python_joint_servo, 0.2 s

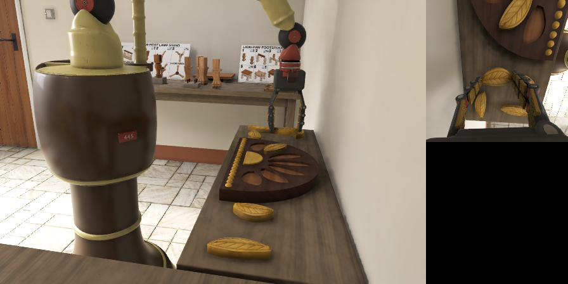R joints -45 33 31 83 0 32 -88, 466 429 822, 1 1 -100, -74 -68 -1, 76. Torso joints 251. Camera 1071 -457 1103, -70 65 -31, 68 74 2
arm.servo_j([-0.777, 0.580, 0.543, 1.445, -0.004, 0.553, -1.531])
arm.gripper.move(0.076)
torso.move(0.251)

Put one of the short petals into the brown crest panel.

arm.servo_j([-0.752, 0.533, 0.539, 1.477, 0.008, 0.583, -1.323])
arm.gripper.move(0.067)
